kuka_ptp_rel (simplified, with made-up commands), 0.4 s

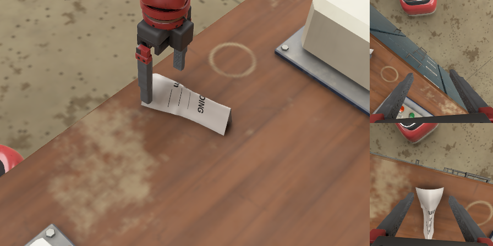R joints -55 22 37 4 23 -33 25, 639 -176 39, 0 0 -100, 63 78 0, 78. L joints 23 34 -19 1 7 -34 17, 705 106 182, 0 0 -100, 0 100 0, 80. Torso joints 777. Camera 603 -756 708, 8 59 -80, 100 -7 5

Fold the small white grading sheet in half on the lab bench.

R: PTP_REL {A1 6.88, A2 -6.93, A3 -0.45, A4 7.17, A5 20.65, A6 -3.29, A7 12.76}
R: GRIP(63.5)
L: PTP_REL {A1 0.17, A2 -0.04, A3 -0.10, A4 0.05, A5 -0.04, A6 -0.02, A7 0.04}
